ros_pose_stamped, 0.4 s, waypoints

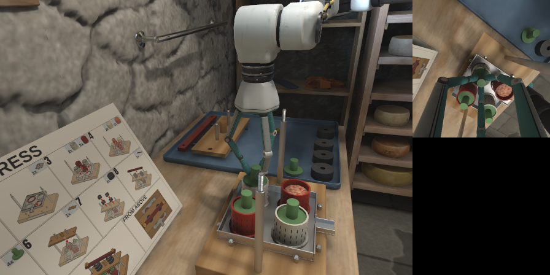R 508 -63 119, 0 0 -100, -100 -2 0, 17, tips 0 -14 199, 12 8 199, -14 8 199. Base. Camera 432 450 453, 31 -85 -43, -95 -31 -6
pose: {position: {x: 0.5082, y: -0.0633, z: 0.1189}, orientation: {x: -0.713, y: 0.701, z: 0.002, w: 0.000}}
gripper: {position: 0.0170}
thumb: {thumb_x: 0.0000, thumb_y: -0.0139, thumb_z: 0.1990}
index: {index_x: 0.0124, index_y: 0.0082, index_z: 0.1993}
middle: {middle_x: -0.0137, middle_y: 0.0078, middle_z: 0.1993}
base: {forward: 0.0000, left: 0.0000, turn_left: 0.000}

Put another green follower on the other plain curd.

pose: {position: {x: 0.5069, y: -0.0607, z: 0.1118}, orientation: {x: -0.713, y: 0.701, z: 0.001, w: 0.001}}
gripper: {position: 0.0024}
thumb: {thumb_x: 0.0000, thumb_y: -0.0049, thumb_z: 0.1971}
index: {index_x: -0.0003, index_y: 0.0008, index_z: 0.1943}
middle: {middle_x: -0.0011, middle_y: 0.0012, middle_z: 0.1952}
base: {forward: 0.0000, left: -0.0001, turn_left: 0.000}
